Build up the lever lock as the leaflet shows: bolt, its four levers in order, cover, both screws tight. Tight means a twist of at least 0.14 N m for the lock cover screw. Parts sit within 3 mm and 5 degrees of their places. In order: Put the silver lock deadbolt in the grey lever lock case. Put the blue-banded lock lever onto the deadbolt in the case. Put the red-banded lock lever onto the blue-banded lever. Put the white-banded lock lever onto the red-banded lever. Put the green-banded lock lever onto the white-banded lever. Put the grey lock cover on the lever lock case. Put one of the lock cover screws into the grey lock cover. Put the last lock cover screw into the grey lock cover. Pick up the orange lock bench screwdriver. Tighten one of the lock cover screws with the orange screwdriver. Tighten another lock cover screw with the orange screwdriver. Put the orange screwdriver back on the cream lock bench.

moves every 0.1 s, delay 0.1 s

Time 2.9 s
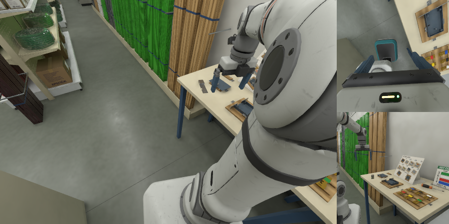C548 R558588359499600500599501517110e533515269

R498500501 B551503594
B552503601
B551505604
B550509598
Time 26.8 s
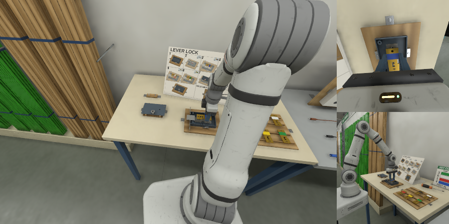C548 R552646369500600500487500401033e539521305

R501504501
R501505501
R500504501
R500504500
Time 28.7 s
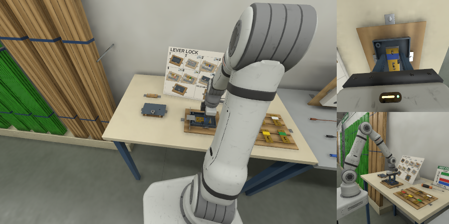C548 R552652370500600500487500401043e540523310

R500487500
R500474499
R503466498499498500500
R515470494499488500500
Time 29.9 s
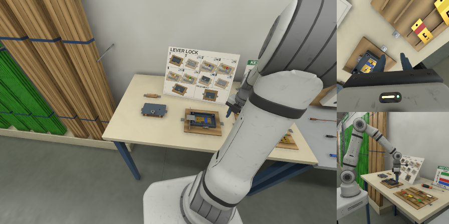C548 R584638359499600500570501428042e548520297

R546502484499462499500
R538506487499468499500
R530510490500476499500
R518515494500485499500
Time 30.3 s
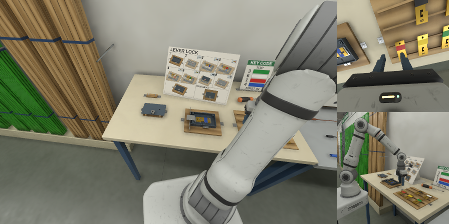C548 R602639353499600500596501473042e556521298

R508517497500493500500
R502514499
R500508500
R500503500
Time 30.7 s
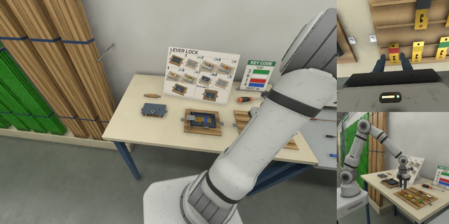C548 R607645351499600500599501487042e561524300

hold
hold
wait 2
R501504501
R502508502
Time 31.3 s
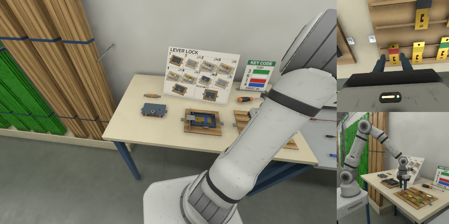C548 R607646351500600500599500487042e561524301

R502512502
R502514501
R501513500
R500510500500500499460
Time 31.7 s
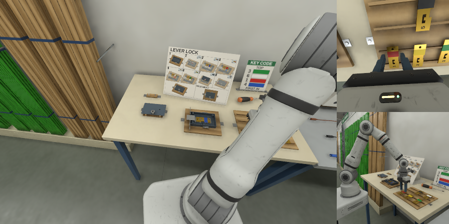C548 R608650352500600500599500487042e564526304

R500505500500500499460
R500502500500500500460
R500500501500500500460
R500500500
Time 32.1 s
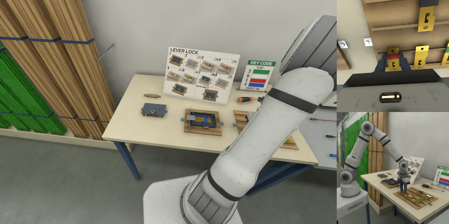C548 R608653352500600500599500487034e565527305

hold
R500499500
R500494500
R500487500
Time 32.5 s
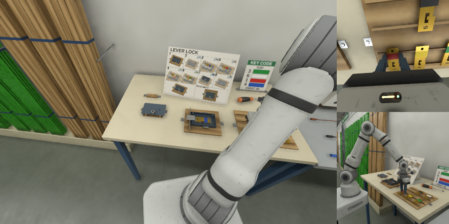C548 R608653352500600500599500487033e565527305

R498476500500501500500
R495468502500505500500
R482473506500515500500
R468486510500525501500
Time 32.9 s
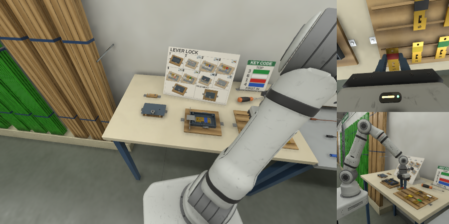C548 R606643352501600500598500482033e560523301

R458495514500533501500
R453498516500538500500
R451499517501540500500
R450500517501540501500
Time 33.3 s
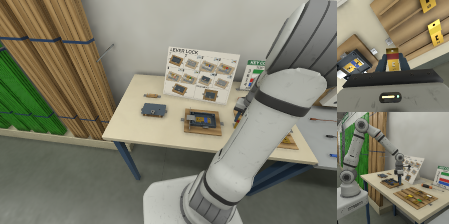C548 R589640358501600499578499437033e552521299

R450500516501540501500
R451500516501540501500
R453500516501538501500
R456501515501536501500
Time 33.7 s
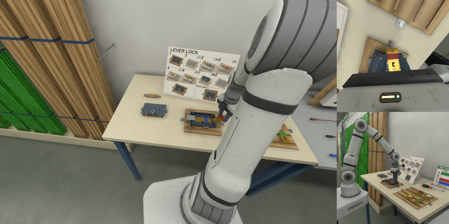C548 R568640364501600500531500405033e544520299

R462502513500531501500
R470504510500524501500
R482510507501515501500
R491514503501508501500
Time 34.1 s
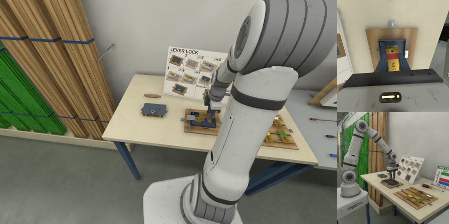C548 R554642369500600500491500400033e539520302

R497512501
R499506500
R500502500
hold
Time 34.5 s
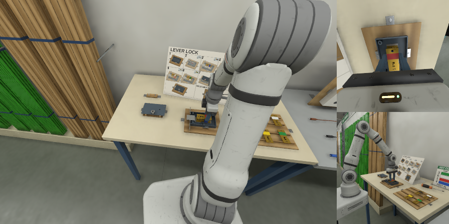C548 R552646369500600500487500401033e539521305

hold
hold
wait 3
R500502500
R499504500
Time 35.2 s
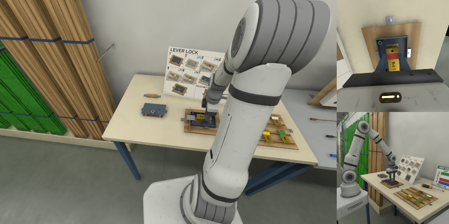C548 R552646370500600500487500401033e540521305

R499505500
R500504500
R500504499
R500504500
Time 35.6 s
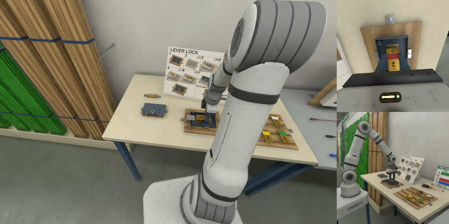C548 R552648370500600500487500401033e540522307

hold
hold
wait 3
R500502500
R500504500
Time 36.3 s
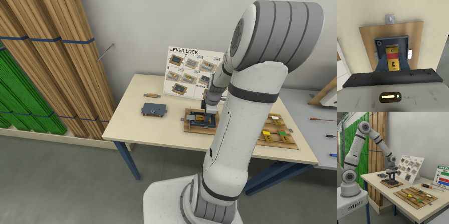C548 R552649370500600500487500401033e540522308

R500506500
R500506500500500500510
R500504500500500500509
hold
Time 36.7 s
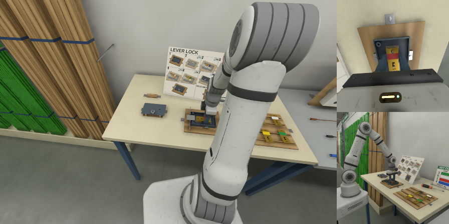C548 R552651370500600500487500401033e540523309

R500499499
R500498499
R500494500
R501487500
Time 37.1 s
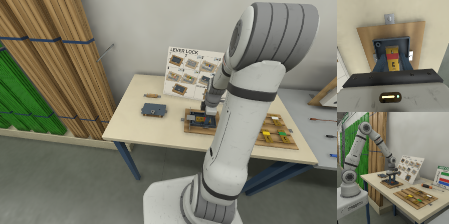C548 R552651370500600500487500401042e540523309

R501474500
R505465500500498500500
R522472501500490499500
R541486501499481499500
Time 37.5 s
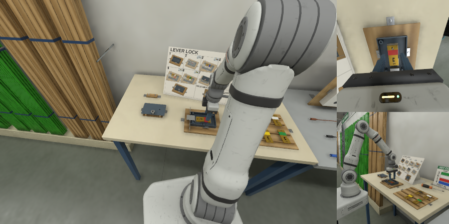C548 R553642370500600500488500401042e539520302

R553497502499477500500
R555500501500476500500
R554500501500475500500
R554500501499475499500
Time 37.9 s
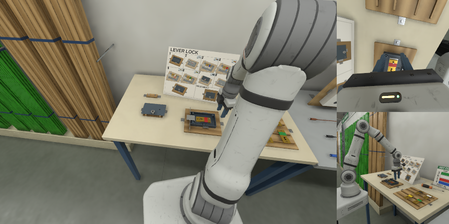C548 R569638370500600500514500401042e545521303

R554500502499475499500
R554500502500475499500
R555500502500475499500
R555501501500476499500
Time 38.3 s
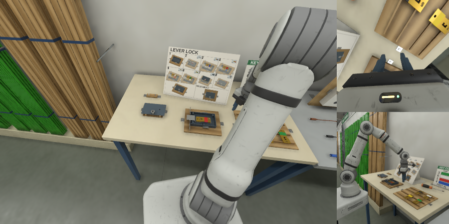C548 R595638371499600500552500415042e555525307

R554501501500476499500
R554500501500475500500
R554500502499475500500
R554500502499476499500
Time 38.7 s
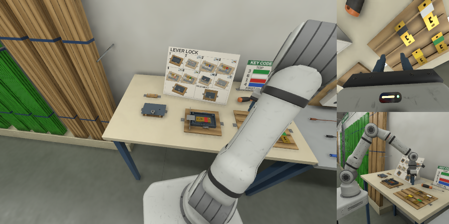C548 R614638372500600500576500435042e567530311

R553500501500476499500
R552501501500476499500
R548505501500478499500
R541510502500481499500
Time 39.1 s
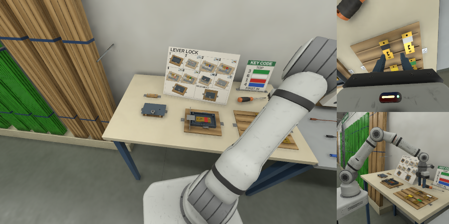C548 R640638373500600500595500469042e580539315

R526515501500488500500
R512518500500494500500
R503514500
R500507500
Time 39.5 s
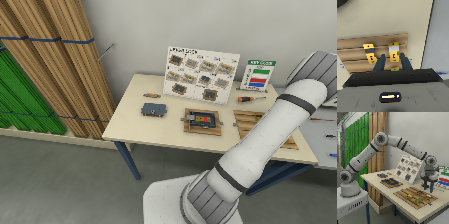C548 R651644374499600500599501488042e588547318

hold
R500501500
hold
hold
hold
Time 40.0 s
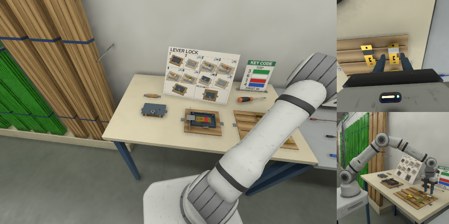C548 R652646374500600500599500488042e588547319

R501503502
R502508503500501500500
R502513504
R502514503
R501512502
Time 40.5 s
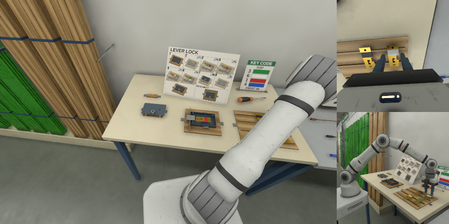C548 R652649375500600500599500488042e590549320

R500510501500501500460
R500506500500501500460
R500502500500500499460
R500500500500500499460
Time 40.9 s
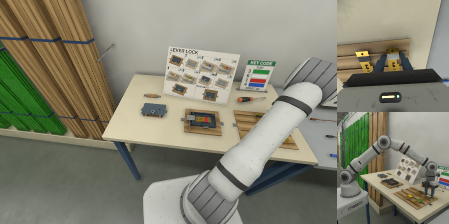C548 R653653375500600500599500487041e591551321

R500500500500500500500
hold
R501499500
R500494500
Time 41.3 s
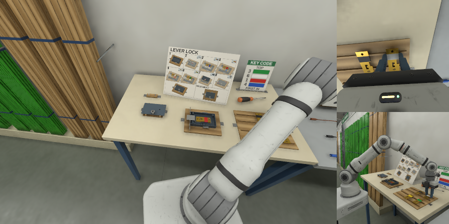C548 R653653375500600500599500487033e591551321

R499486500
R497474499500501500500
R491466499500504500500
R475473499500511500500
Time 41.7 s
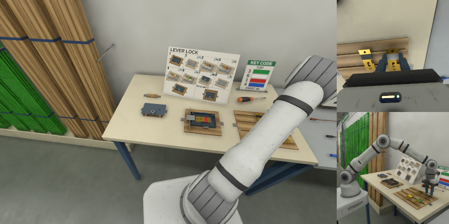C548 R652648375500600500599500486033e589549320

R458486498500518500500
R448496498500522500500
R447499497500524500500
R447500497501524501500
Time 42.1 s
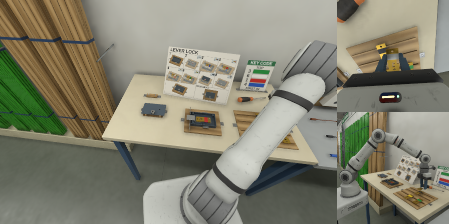C548 R640641375501600500595499468033e579539316

R447499498501524501500
R446499498500524501500
R446500498500524501500
R447500497500524501500
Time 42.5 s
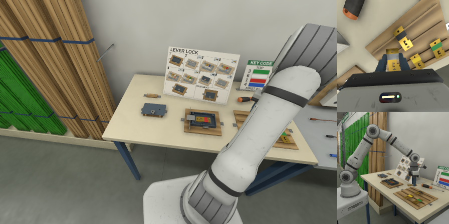C548 R615640373501600500575500434033e566530313

R447499497500524500500
R446499498500524500500
R446500498501524501500
R447500498501524501500
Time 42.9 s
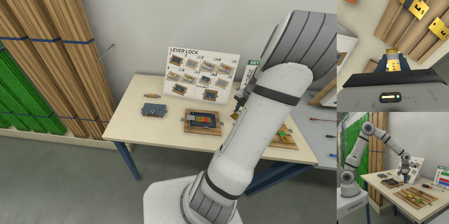C548 R593640372501600500548499412033e555525309

R447499498500524501500
R447499498500524501500
R448500498500523501500
R452501498501521501500
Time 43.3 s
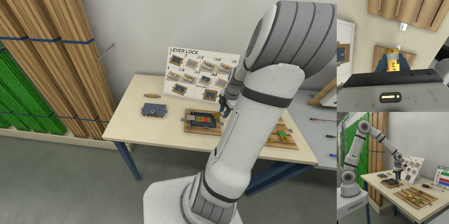C548 R570641371501600500515500401033e545521304

R459504498500519501500
R473509499500513501500
R486514500500506501500
R495512500
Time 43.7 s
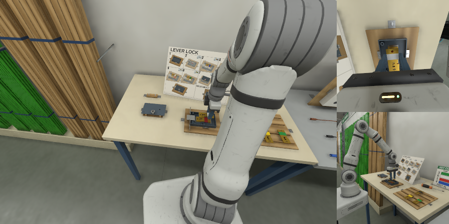C548 R554642370500600500489500401033e539520303

R499507500
hold
hold
hold
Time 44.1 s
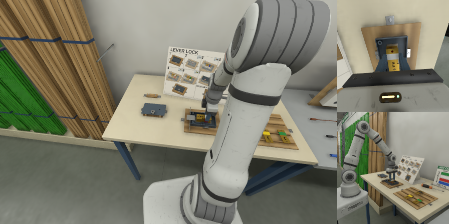C548 R552646369500600500488500401033e539521306

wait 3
R500500500
hold
hold
R500502500500501500500
R500504500
R500505500
R500504500
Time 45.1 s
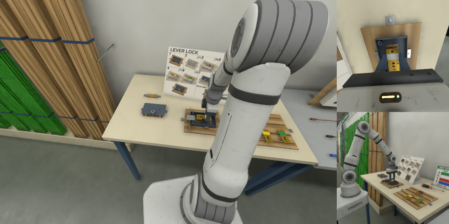C548 R552647370500600500487500401033e540522306

R500504500
R500503500
R500502500
hold
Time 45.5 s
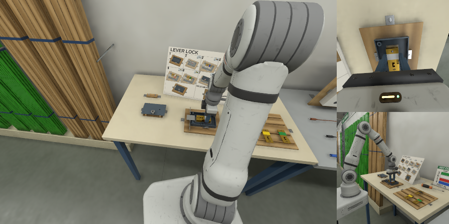C548 R552649370500600500487500401033e540522308

hold
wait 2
R500503500
R500506500500500500510
R500505500500500500509
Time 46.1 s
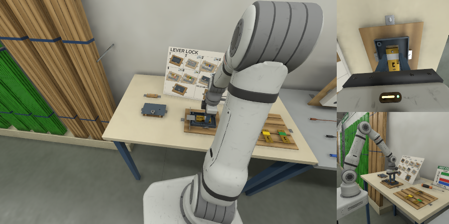C548 R552649370500600500487500401033e540522308

hold
hold
R500499500
R500494500
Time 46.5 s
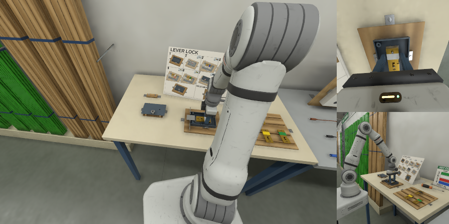C548 R552651370500600500487500401042e540523309

R500486500
R501474499
R505467498500498500500
R522474495500489500500
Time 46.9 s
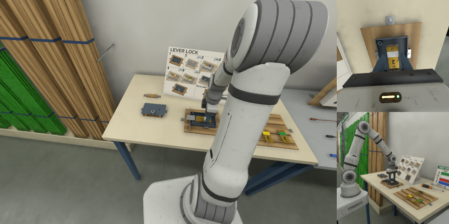C548 R552645369500600500487500401042e539521305

R539487490499481500500
R550497488499477500500
R552499487500475500500
R552500487500474500500
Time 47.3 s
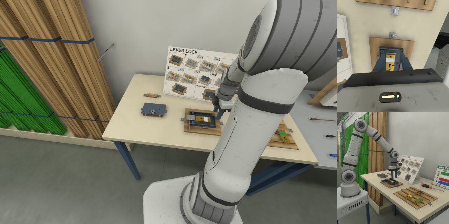C548 R566638366499600500510500400042e542519299

R553501487500474499500
R553501487499475499500
R552500487499475499500
R552500487500475499500
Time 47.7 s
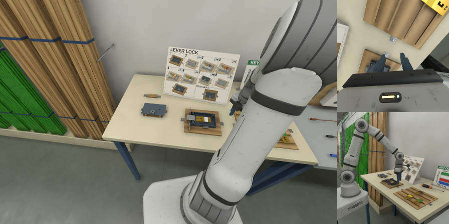C548 R588638361499600500545500411042e550521300

R552501487500474499500
R552500487500474499500
R552500487499475499500
R553500487499475499500
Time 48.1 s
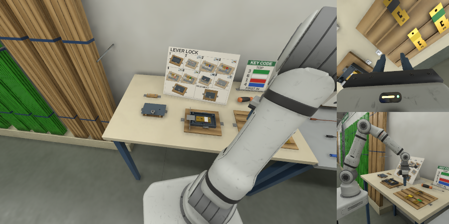C548 R609638356499600500574501433042e560523301

R552501487500475499500
R552501487500475500500
R551501488500475500500
R546505489499477499500
